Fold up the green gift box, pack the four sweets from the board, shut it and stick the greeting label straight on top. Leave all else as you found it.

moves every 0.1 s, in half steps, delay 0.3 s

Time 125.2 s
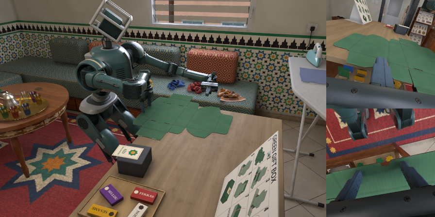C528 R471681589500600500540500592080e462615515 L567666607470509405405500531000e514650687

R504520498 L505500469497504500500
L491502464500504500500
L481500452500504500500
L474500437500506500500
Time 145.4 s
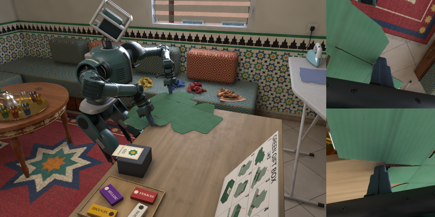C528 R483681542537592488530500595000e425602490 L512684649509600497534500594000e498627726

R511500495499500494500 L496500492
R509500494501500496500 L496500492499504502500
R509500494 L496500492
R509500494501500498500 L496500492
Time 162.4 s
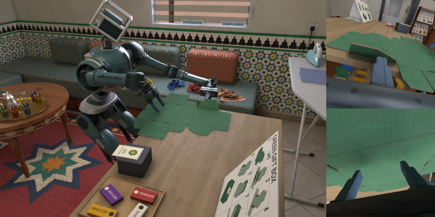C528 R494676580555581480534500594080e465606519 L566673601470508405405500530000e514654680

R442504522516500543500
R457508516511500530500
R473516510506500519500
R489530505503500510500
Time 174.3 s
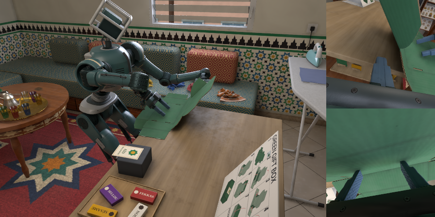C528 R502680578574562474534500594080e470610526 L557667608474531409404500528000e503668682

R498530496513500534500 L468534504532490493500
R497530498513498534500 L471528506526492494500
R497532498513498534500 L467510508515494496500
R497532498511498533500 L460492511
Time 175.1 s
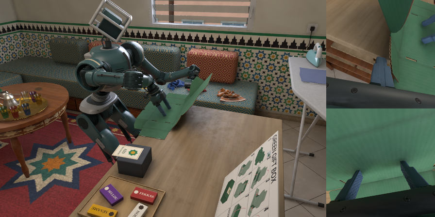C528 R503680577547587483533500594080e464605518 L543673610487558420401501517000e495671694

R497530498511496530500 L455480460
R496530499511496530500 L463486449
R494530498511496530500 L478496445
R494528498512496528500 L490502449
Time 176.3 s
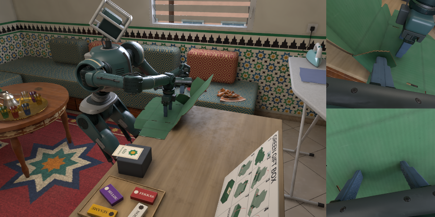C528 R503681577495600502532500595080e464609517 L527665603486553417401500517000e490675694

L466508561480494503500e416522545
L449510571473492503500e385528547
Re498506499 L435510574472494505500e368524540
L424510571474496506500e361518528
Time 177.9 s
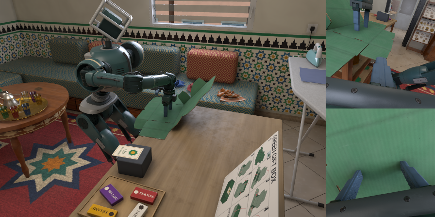C528 R503681577495600502532500595080e464608517 L487680641490513401401501510000e419677708

L482502436
L476500424
L477498426
L481498437
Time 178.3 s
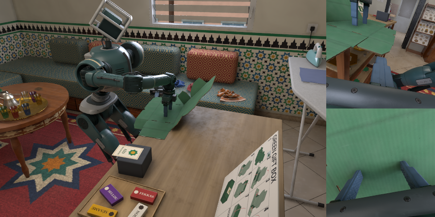C528 R503681577495600502532500595080e464608517 L485686634490510401401500511000e417679702

L489490460
L495478479
L501458491504500501500e506502499
L508440496507500500500e520506507
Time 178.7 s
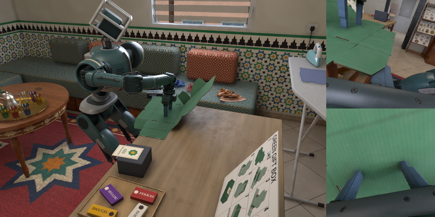C528 R503681577495600502532500595080e464608517 L480686620489511401401500511000e415680697

L520432492508500499500e542514510
L531436491507500497500e563522508
L545446486507500497500
L556460481508500499500
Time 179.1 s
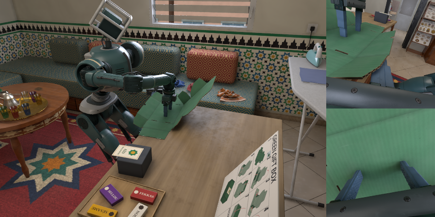C528 R503681577495600502532500595080e464608517 L481677618490515402401499510000e416681697

L564476480508500499500
L568490477508498499500
L564504477508498499500
L556514481507498500500
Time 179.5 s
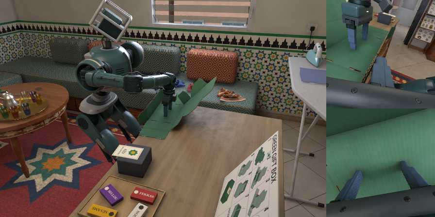C528 R503681577495600502532500595080e464608517 L490666615489522403401500511000e433686698

L537514490
L515508496
L485500507498498499500
L459492515493498500500e442498505
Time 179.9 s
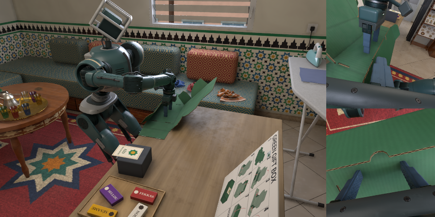C528 R503681577495600502532500595080e464608517 L501666611489527404401500511000e450688696

L440500521492500501500e414494507
L435510525490500503500e401486510
L443522528492500501500e402478513
L456528530e419476513
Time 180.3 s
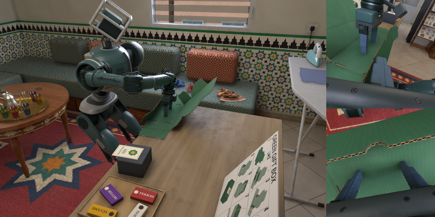C528 R503681577495600502532500595080e464608517 L496665613490524403401501510000e446688697

L475526534504502501500
L493524537513504499500
L508520537518506498500
L513518534521506498500
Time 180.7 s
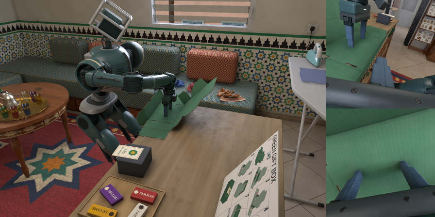C528 R503681577495600502532500595080e464608517 L485669620490519402401501510000e427684699

L509512521
L504506508506500499500
L502502501502500501500
hold
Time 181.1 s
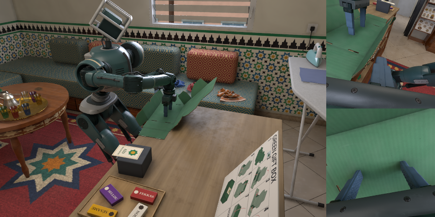C528 R503681577495600502532500595080e464608517 L486673627487532406401501514000e428681706

L504500498
L524496495
L547490489503500500500
L557484482
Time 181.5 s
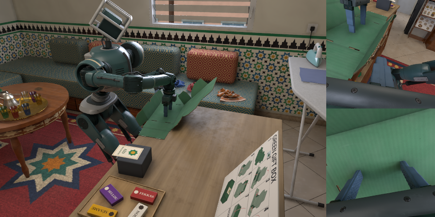C528 R503681577495600502532500595080e464608517 L486673628487533406401500514000e429681707

L558482475504500501500e584516486
L547482462
L536482450500500500500
L518486441
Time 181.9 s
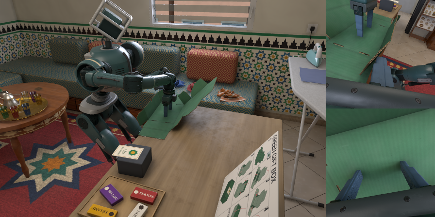C528 R503681577495600502532500595080e464608517 L495670625486534407401500514000e440683707

L503492438
L488498442
L479502453
L484504471
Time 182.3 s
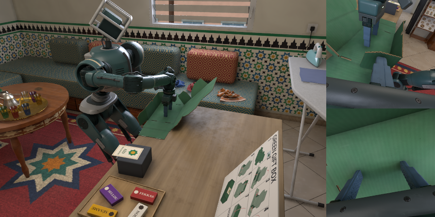C528 R503681577495600502532500595080e464608517 L501667615486534407401500515000e454686702

L494504491
L513498517
L528494540
L527496554500498500500e495490524
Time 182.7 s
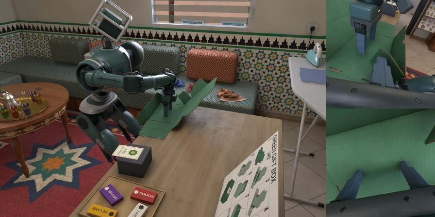C528 R503681577495600502532500595080e464608517 L498667606486534407401500515000e455687697

L518502557500496500500
L503504551496488499500
L488506543493480500500
L478508541487472501500
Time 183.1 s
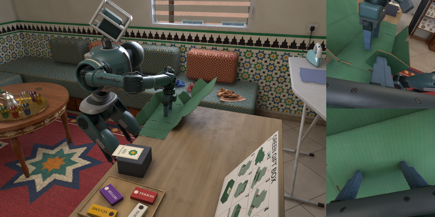C528 R503681577495600502532500595080e464608517 L502666615487534407401500513000e455686701

L474508540486468499500
L475512534486470499500
L480516528486472499500e382476459
L488526521486476499500e397476448
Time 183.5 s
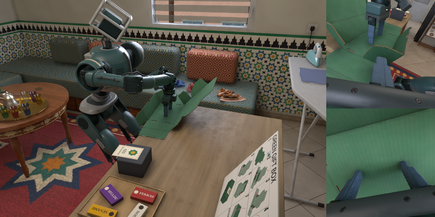C528 R503681577495600502532500595080e464608517 L499667625503528404400501497000e438684704

L492536511485476497500e412476441
L498552503482476494500e425478433
L498564496479476495500e438478438
L499558494479480495500e460480464
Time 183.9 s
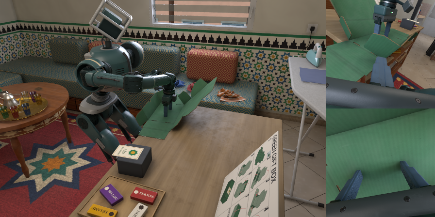C528 R503681577495600502532500595080e464608517 L494671631522518404402500478000e412679696

L501548496484484496500e476484485
L501530498492492497500e490492497
L501512498e497496500
L501502498500500500500e499500502
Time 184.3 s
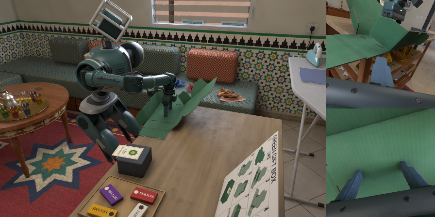C528 R503681577495600502532500595080e464609517 L494683631538502407407500462000e399675685

hold
L504500498
L519500494
L537500490
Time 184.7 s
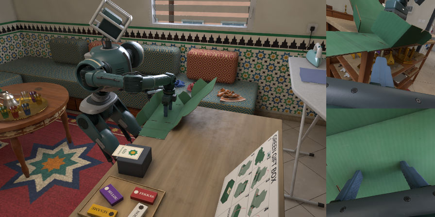C528 R503681577495600502532500595080e464608517 L494686631540500408408500460000e398674684

L547500487
L545500486502500501500
L531490491503500502500
L518478496506502502500
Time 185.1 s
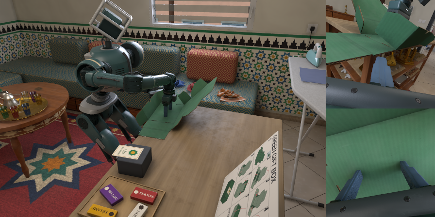C528 R503681577495600502532500595080e464608517 L498686629540500408408500460000e401676685

L505462496511504505500
L501452496515508506500
L499454492515516506500
L498462489512522504500
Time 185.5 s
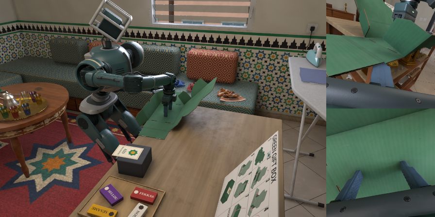C528 R503681577495600502532500595080e464608517 L504683628539502408408500461000e408680687

L496466482510530503500
L491466474510536503500
L489468465512538504500
L486472458513538502500e612512519
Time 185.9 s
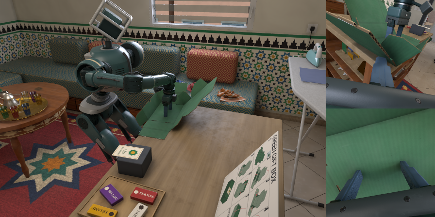C528 R503681577495600502532500595080e464608517 L504674626527514405404500473000e417681697

L485480452514538501500
L485488452516534499500
L487498456516526499500
L490502466513518499500
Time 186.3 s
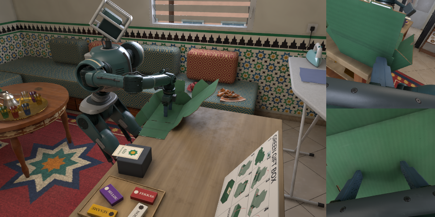C528 R503681577495600502532500595080e464608517 L501667618500524403400500500000e438684705

L494502478507510500500
L499502492
L504502508494492501500
L509502526487484501500
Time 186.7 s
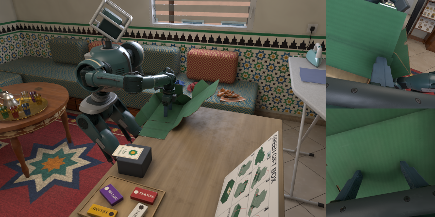C528 R503681577495600502532500595080e464608517 L498666611483534407402500518000e457684704

L508504540484476501500
L505510548484472501500
L497514549486472502500
L488518548489474502500e383482492
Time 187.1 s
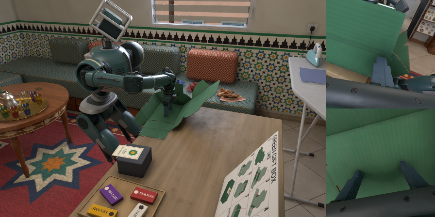C528 R503681577495600502532500595080e464608517 L499666614489529405401500512000e453684705

L473518545493480500500e387476490
R494522498503498502460 L465516539497486498500e400468492
R488500496501498498460 L470506525501498496500
R483474493501498496460 L482494512505508494500
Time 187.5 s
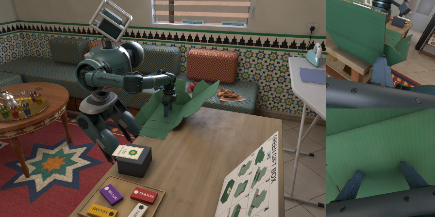C528 R503681577495600502532500595080e464608517 L497669624507520402400499493000e431682706

R485454489502502494460 L492480504511522488500
R487450483505508496460 L497468500514532483500
R490468473507516500460 L500460497518540478500
R491482464512524504460 L500454497520546475500
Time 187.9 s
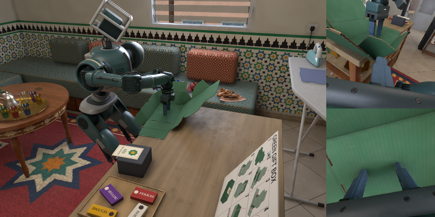C528 R501678576497600502532499595053e462607515 L491669629507521402400504493000e418677706

R492490453517532507500 L498454499523546475500
R492494443523540509500 L500456500522546476540
R492494433526546511500 L502462497519542477540
R491494424528550513500 L506470492516538477540
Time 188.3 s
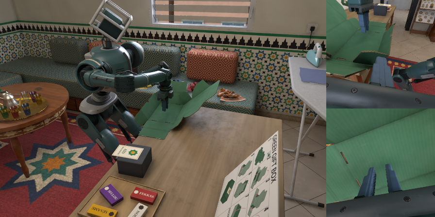C528 R499672570498600509544493589017e456604508 L491660628483535408405519525000e443677716

R492494423528552513500 L509478484516534477540e615458484
R493494424529552511500e422516458 L513484475518532476540e612460467
R493492424529552511500 L516490464520532472540e613462446
R495492425528552513500 L520492455521534468540
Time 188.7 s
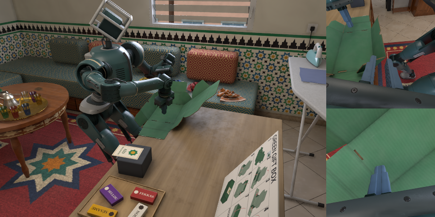C528 R497670555496596528572483567000e442608497 L492652627465552422421528554025e472668720

R496494430525546510500 L525492449520538465533
R497494439523540509500 L527492445521540464500e601448400
R502496450520536510500 L527494445523540465500e589428414
R509500460517532507500 L523496450522536466500e571420428
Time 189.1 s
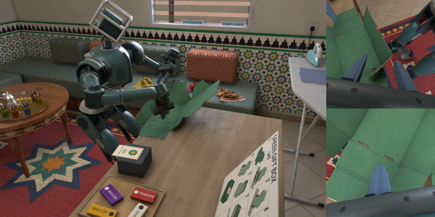C528 R496669541502589546591480536000e426612489 L495650620460567438440532573056e496660710

R521506468515530506500 L523500455518532468500e554426438
R529512474515530506500 L519508457515530472500e541434443
R542520479519532508500 L516520457515528476500e530444448
R556524481520538510500 L513530458515526476500e522456449
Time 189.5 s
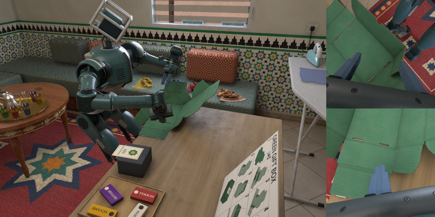C528 R497668530511581558599483504000e418614487 L500649608466587464475529592080e515646691

R562528478521540508500 L510542455515526476500e517460448
R564528480521540508500 L508554451515526476500e513466441
R552524483519534508500 L509566447516528474500
R535514489514524505500 L508574441517530473500
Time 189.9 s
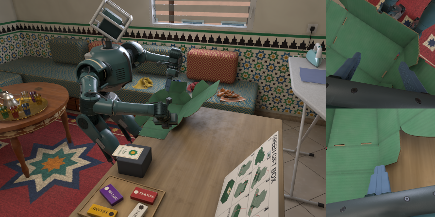C528 R507672525522573564597491477000e420618488 L503653599477595480499520598080e522635679

R517506493506514502500 L506568447515528476500
R508502496 L503554458511522481500
L503548475507514487500
L502548487502506494500
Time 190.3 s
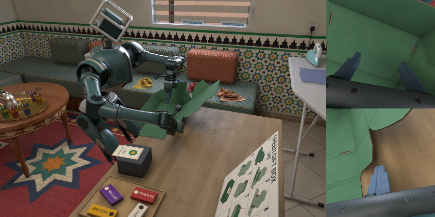C528 R516676522533567567590500456000e425622489 L505668587492600496522506597080e523631664

L501548496500502497500
L498546499
L498530499
R500502500
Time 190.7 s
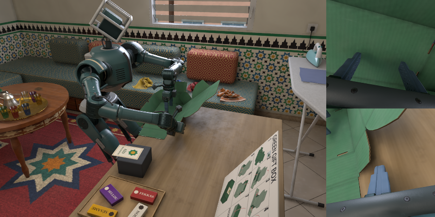C528 R517676521534567566589500455000e426623490 L506678582500600500531500595080e522633655

hold
hold
hold
hold
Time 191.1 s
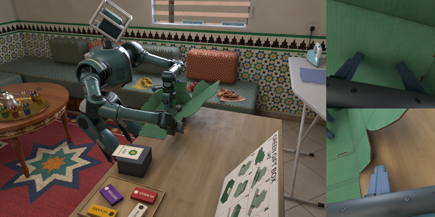C528 R517676522534567566589499455000e426622490 L505681582500600499531501595079e521635656

hold
R502502497
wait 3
Re497510500
Re494524501
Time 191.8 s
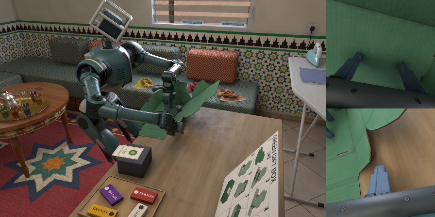C528 R517676521534567566589499455000e426623490 L505681582500600499531501595079e521635656

Re493536503
Re492538504
Re495540506
Re497540508
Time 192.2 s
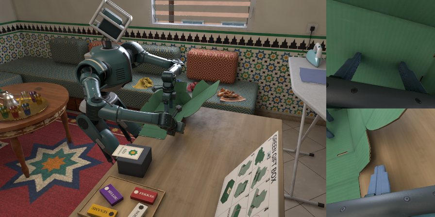C528 R517676521534567566589499455000e425625490 L505681582500600499531501595079e521635656

Re497542510
Re499544512
Re501542513
Re501542516
